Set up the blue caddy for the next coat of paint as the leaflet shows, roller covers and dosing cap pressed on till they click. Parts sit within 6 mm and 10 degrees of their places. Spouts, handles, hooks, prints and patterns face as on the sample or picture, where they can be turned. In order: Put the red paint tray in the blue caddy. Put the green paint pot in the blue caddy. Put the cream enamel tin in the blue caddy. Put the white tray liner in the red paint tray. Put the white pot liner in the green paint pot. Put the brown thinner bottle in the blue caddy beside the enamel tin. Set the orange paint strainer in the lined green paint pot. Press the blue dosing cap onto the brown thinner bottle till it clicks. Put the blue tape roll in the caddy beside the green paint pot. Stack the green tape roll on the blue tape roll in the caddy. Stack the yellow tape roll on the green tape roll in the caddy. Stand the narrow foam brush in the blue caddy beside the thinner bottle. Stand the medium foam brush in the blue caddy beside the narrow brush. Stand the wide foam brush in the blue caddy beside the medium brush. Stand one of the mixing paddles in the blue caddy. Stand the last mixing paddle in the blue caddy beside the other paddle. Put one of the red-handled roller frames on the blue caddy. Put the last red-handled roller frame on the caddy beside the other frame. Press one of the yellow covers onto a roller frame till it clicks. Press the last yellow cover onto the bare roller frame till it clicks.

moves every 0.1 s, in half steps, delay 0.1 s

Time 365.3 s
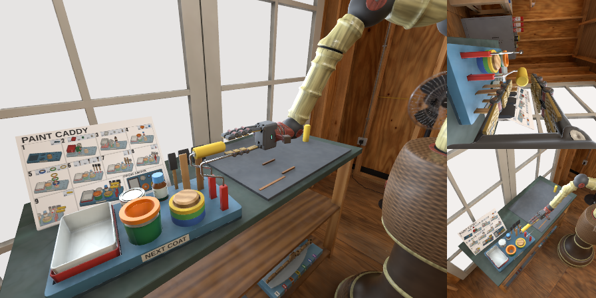C522 R508557400414503448497400499046e610461420

R578508586516498476500
R577508591518498476500
R577508591519496474500
R575506591519496474500
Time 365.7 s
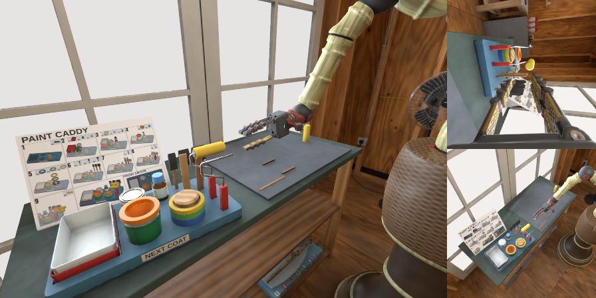C522 R525559419418524448480403487046e625449431

R576506593519498474500
R578508593519498474500
R578506593519498474500
R578506593519498474500
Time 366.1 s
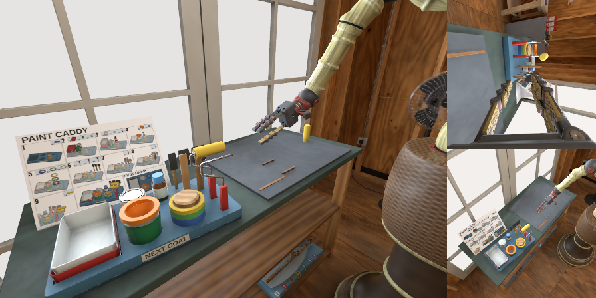C522 R540561437424544451464410475046e636441437

R578508593519498474500
R578508593519498474500
R578506593519498472500
R578506593521498471500
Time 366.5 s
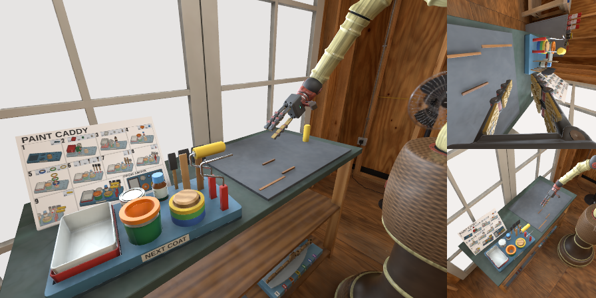C522 R556563455434562456450421464046e645436440

R578506594521498473500
R578508594519498474500
R578508594519498474500
R578506593519498474500
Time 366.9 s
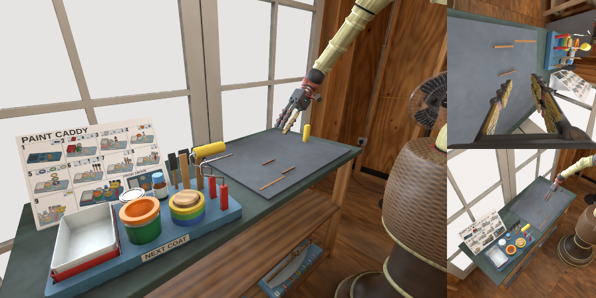C522 R569565471446575463439434455046e650433443

R580506592521500473500
R580506594521500471500
R580506594519498472500
R578506594519498474500
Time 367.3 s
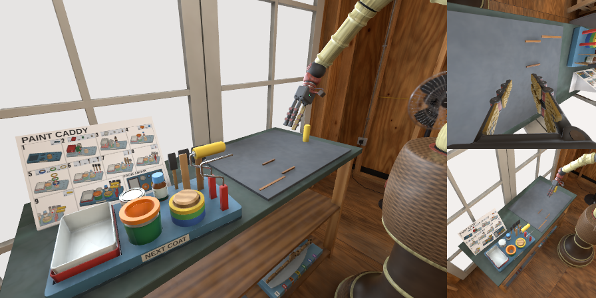C522 R586567491462589474429454447046e655432447

R578506594521498473500
R578506594521498473500
R578504594521498473500
R580506592519498474500
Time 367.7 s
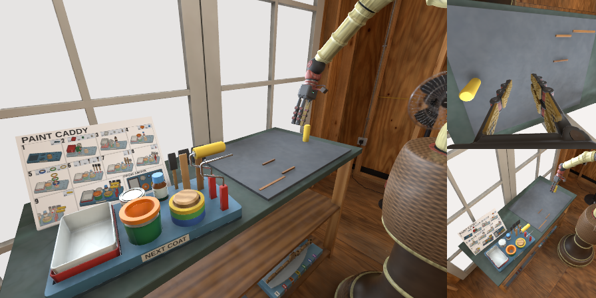C522 R602569509479597485424474441046e657433451

R577504591519500474500
R569504582518500476500
R559502570516498478500
R543500551513498483500
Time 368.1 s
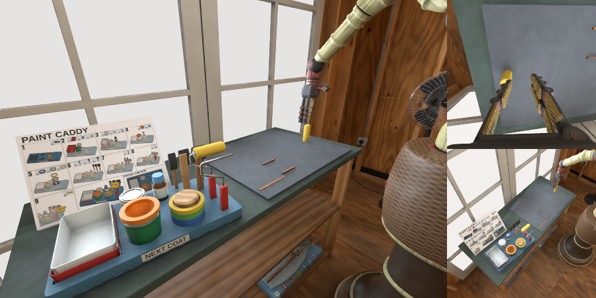C522 R614570524493600494422491438046e658435455

R529500533510500488500
R516498519
R508496511504500497500
R505496503
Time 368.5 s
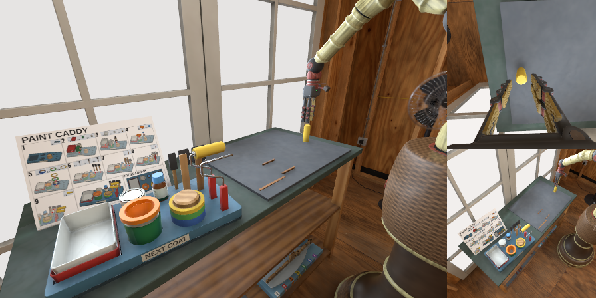C522 R619571531499600499422499438046e658437457

hold
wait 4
R500496498
hold
hold
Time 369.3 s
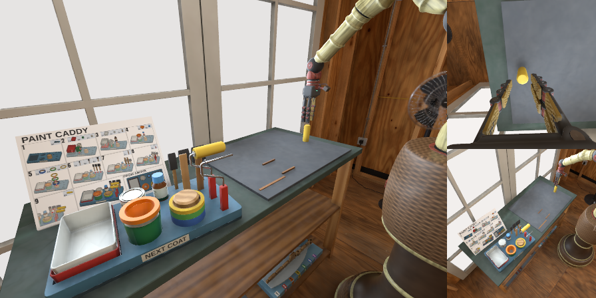C522 R619571531500600500422500438046e658437457

R500498498
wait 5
R501512496
R501528494
R501548494
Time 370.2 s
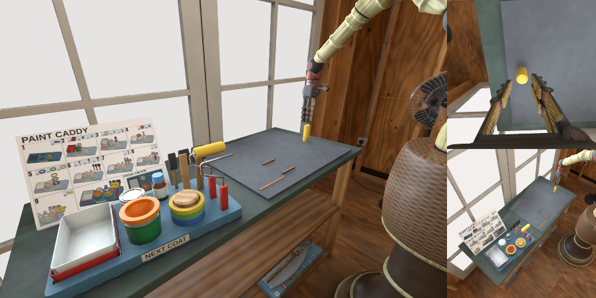C522 R619573530500600500422500438046e657438458

R500556498
R502560500
R502556500
R502546498
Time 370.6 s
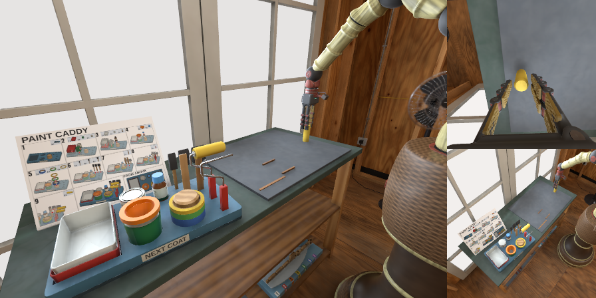C522 R619584530500600499422500438046e655444463

R501532496
R502514498
hold
hold
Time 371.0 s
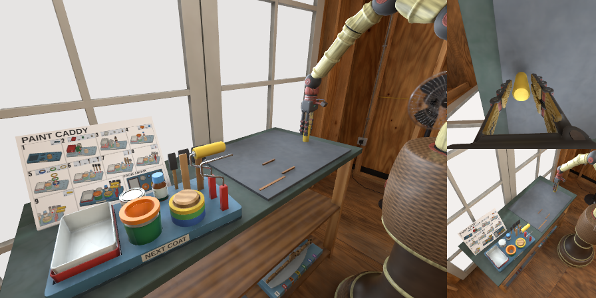C522 R619590530500600499422500438046e654446464

R502496498500500500460
R500498498500500500460
R500498500500500500460
Re492500510
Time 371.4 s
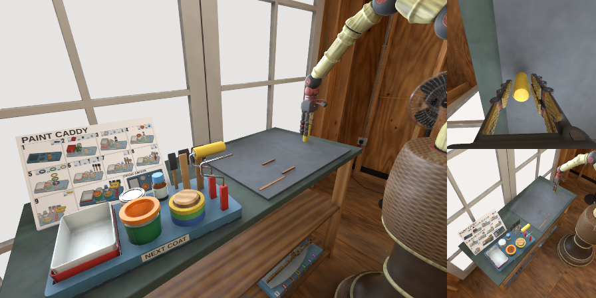C522 R619591530500600499422500438046e654446464

hold
R502496498500500500460
R502496498502500500461
hold
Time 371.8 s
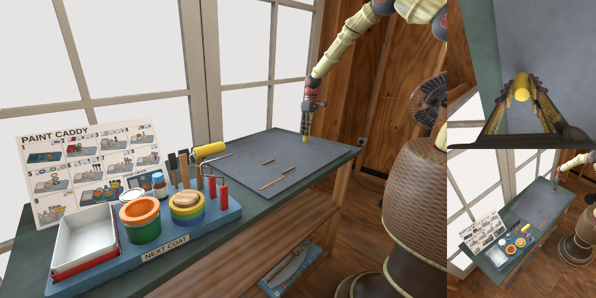C522 R619590530500600500422500438032e654446465

hold
hold
hold
hold
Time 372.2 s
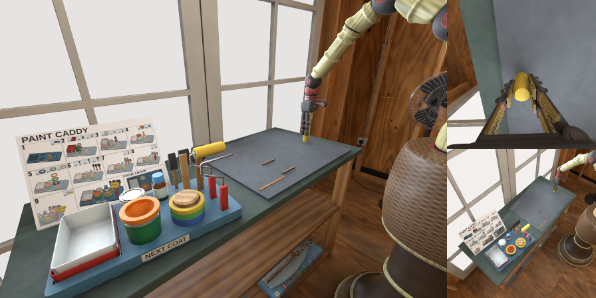C522 R619590530500600500422500438031e654446464

R502482498
R498468492498500502500
R485460476495500507500
R470466453490500512500
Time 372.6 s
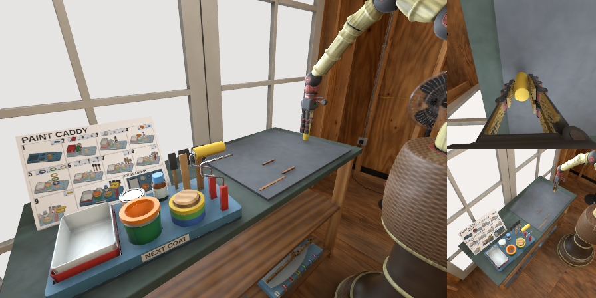C522 R618587530499600500422499438031e654444463

R453472428485502517500
R439478410482502524500
R433478399481502526500
R430478396479502529500
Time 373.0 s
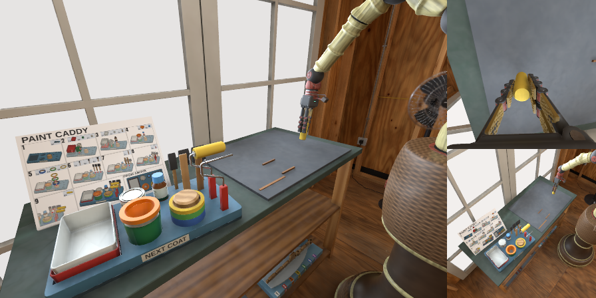C522 R607582513484598489422481440031e655438456

R430476396479502529500
R430478396479500529500
R431476398479500529500
R430478396477502529500
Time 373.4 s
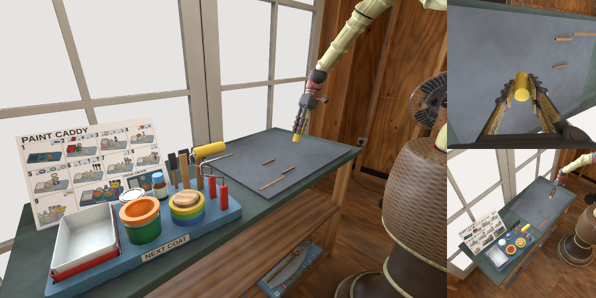C522 R592578492467592477427460444031e654435450

R431476398478502531500
R432476397478502531500
R432476397480502531500
R432476397479502529500
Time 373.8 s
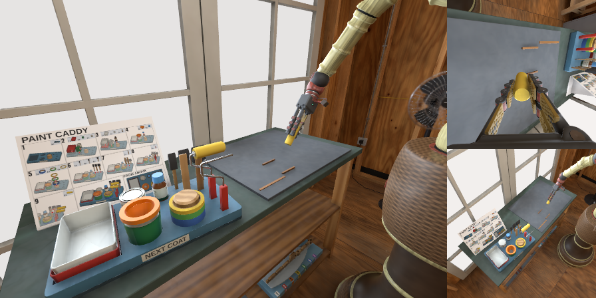C522 R580574475452581467435442452031e652435446

R432476395479500529500
R432476395479500529500
R432474397480502531500
R433474399480502531500
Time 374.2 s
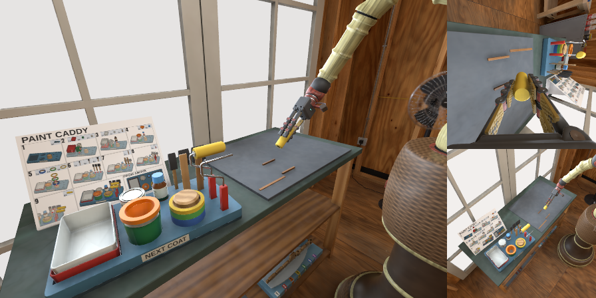C522 R564569452436564457449423462031e647437440

R433474399479502529500
R432476397477502529500
R434476397477502529500
R434476397479502529500
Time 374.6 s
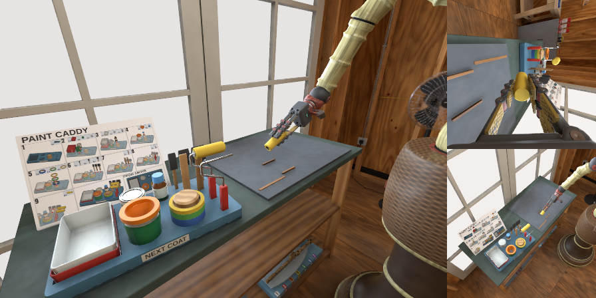C522 R550565432425544451464410474031e640441435

R434474397479502529500
R434474397480502531500
R435476399480502531500
R437476400479502529500
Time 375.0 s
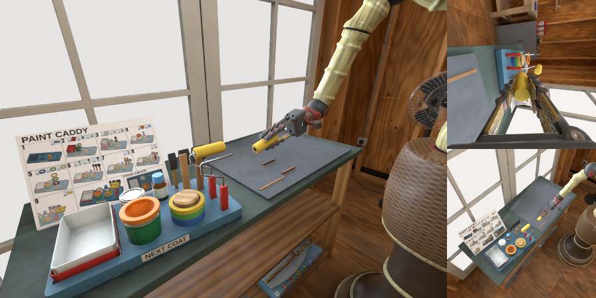C522 R538561415418525448479403486031e632446430

R443476407481500526500
R451478418484500524500
R463484440487500517500
R477488458492502512500
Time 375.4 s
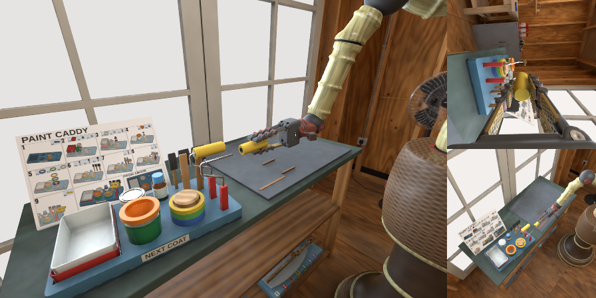C522 R525557396415504447496400498031e619456420

R489490478495500507500
R496494489497500505500
R499496496
hold
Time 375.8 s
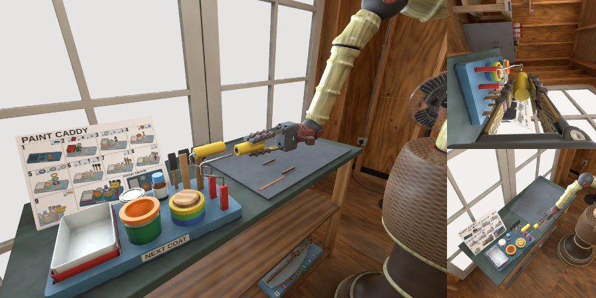C522 R523557393415500447500400500031e617459418

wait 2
R504496499
hold
R504496501
R506496501
Re473492507
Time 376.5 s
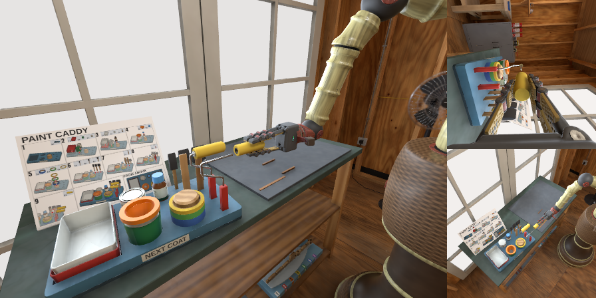C522 R523557393415500447500400500031e617459418

hold
hold
hold
Re478496504
Re478496504
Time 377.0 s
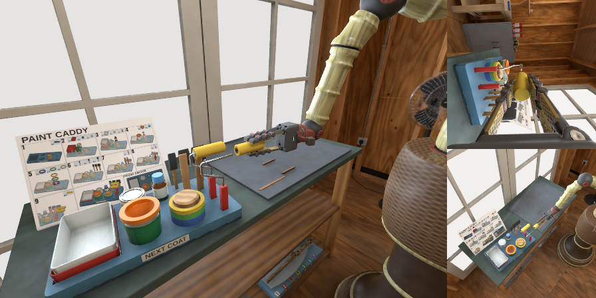C522 R523557393415500447500400500031e616458418

hold
Re482498504
Re484498503
Re484498503
Re484498503
Re484498503
Re484498503
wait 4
R501496485
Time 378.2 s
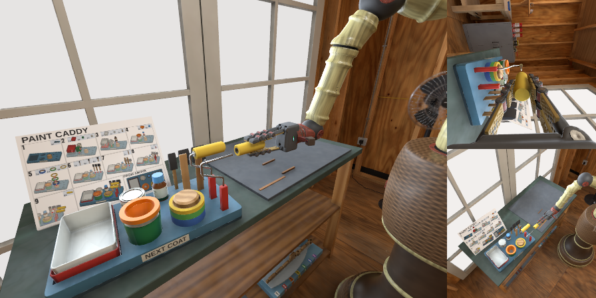C522 R523557393415500447500400500031e616458418

R497496474
R493496467
R490496469
R494496481
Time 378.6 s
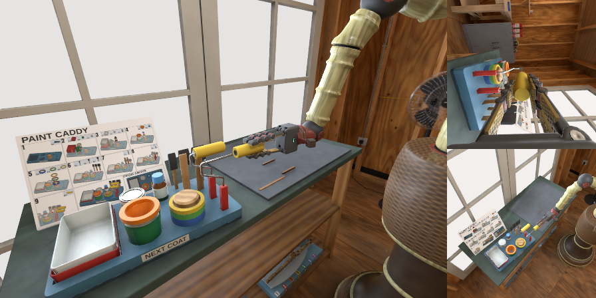C522 R521557388415500447500400500031e615458415

hold
hold
hold
hold
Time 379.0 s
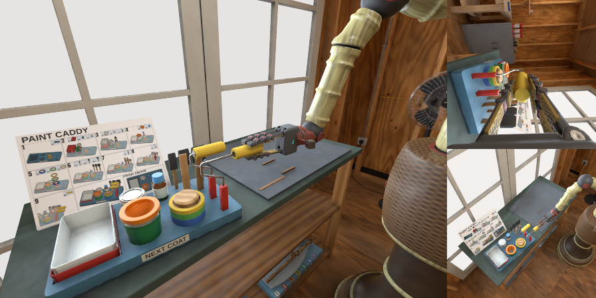C522 R521557387415500447500400500031e615458414

R499496496
R495496495
R493496493
R493494493
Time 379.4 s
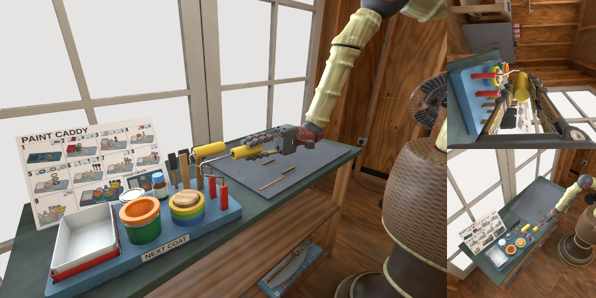C522 R520557386415500447500400500031e614458414

R495494493
R495494493
R493494493502500498500
R493494493
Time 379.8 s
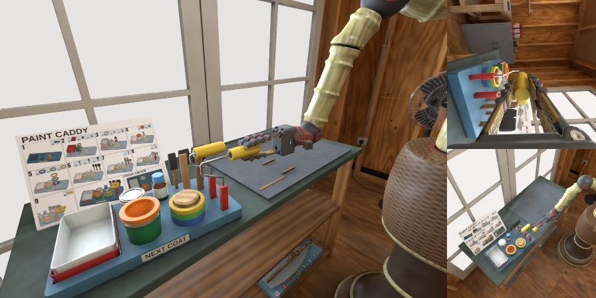C522 R518557385415500447500400500031e614458413

R493494493
R495494493
R493494493500500498500
R493494493
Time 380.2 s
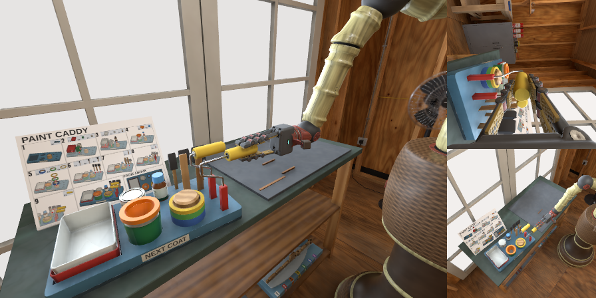C522 R516556384415502447498400500031e613458411

hold
hold
hold
R495496495502500500500
R485496489
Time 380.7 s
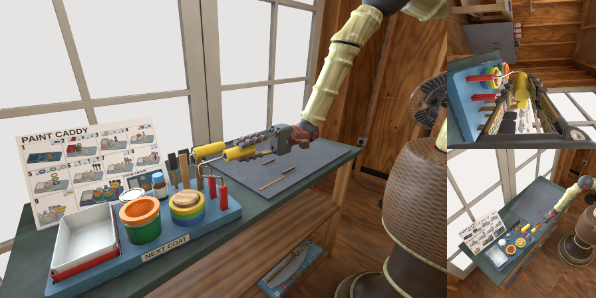C522 R515556383415502447498400500031e613458411

R476496482502500498500
R473496479502500498500
R471496477
R469496478502502500500
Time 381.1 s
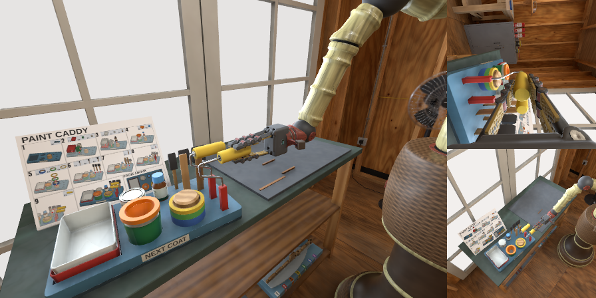C522 R509556380415504447496400498031e611458408

R471496479
R476496480
R481498485
R483498487500500498500
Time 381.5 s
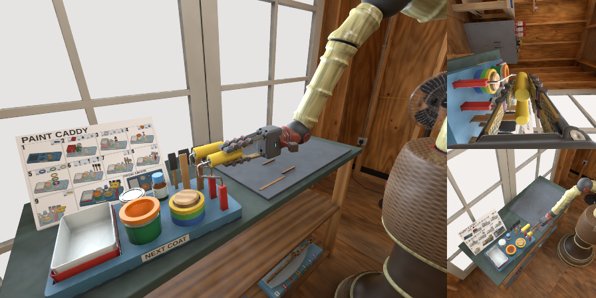C522 R504556376415504448496400498031e610459405

R487496488
R488494490
R491496494502500500500
R491496494
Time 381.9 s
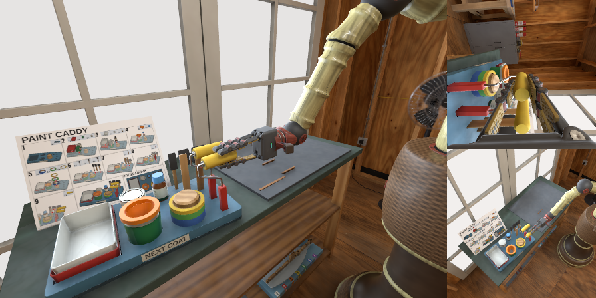C522 R500557374415506447495400498031e609460404

R492494491502500500500
R490494492
hold
hold
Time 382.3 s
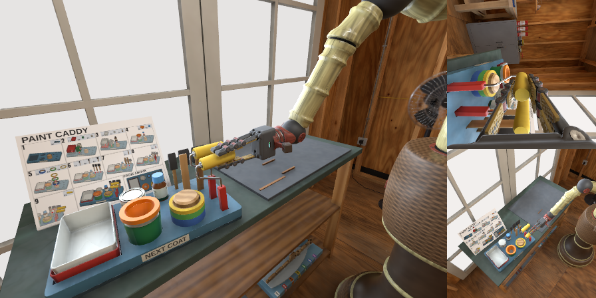C522 R499557373415508447493400496031e608459403

hold
R499496496
R506496501497500505500
R513496504495500507500
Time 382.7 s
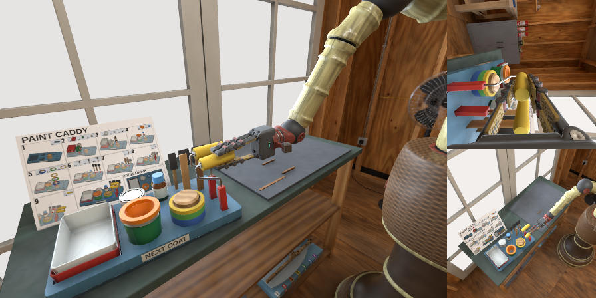C522 R499557374415507447494400496031e608460403

R518496509494500509500
R518496509494500509500
R516496507496500509515
R511496504497500505500
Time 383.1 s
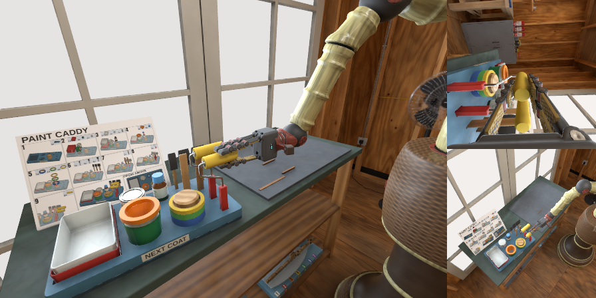C522 R501557375415501447499400500031e608462405

hold
hold
hold
hold
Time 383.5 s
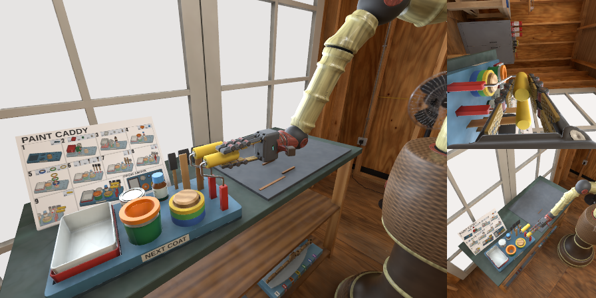C522 R502557375415500447500400501040e608463405

hold
hold
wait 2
R513496505
R527496515
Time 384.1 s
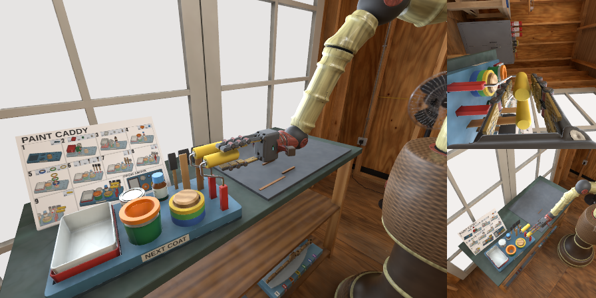C522 R503557376415500447500400501046e608462405

R551496531
R567496540
R570494543
R563492538500502498540
